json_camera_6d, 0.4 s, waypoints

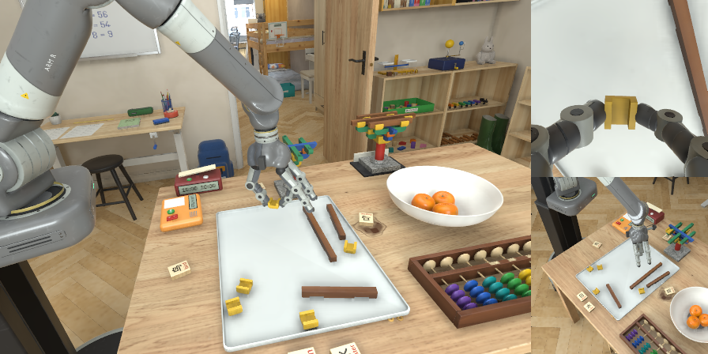R 23 61 852, 11 89 44, 96 3 -30, 24, tips 0 -24 175, 30 103 173, 0 23 178, -30 103 172. Base. Camera 552, -7 -89 -45
{"arm": {"position": [0.023, 0.061, 0.852], "rotation": [0.274, -0.457, 0.846, 0.955, 0.026, -0.295], "gripper": 0.024, "thumb": [0.000, -0.024, 0.175], "index": [0.030, 0.103, 0.173], "middle": [0.000, 0.023, 0.178], "ring": [-0.030, 0.103, 0.172]}, "base": [0.000, 0.000, 0.000]}

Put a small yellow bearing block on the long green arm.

{"arm": {"position": [0.055, -0.052, 0.871], "rotation": [0.024, -0.451, 0.892, 0.993, -0.091, -0.073], "gripper": 0.009, "thumb": [0.000, -0.006, 0.168], "index": [0.030, 0.094, 0.176], "middle": [0.000, -0.004, 0.167], "ring": [-0.030, 0.098, 0.176]}, "base": [0.000, 0.000, 0.000]}
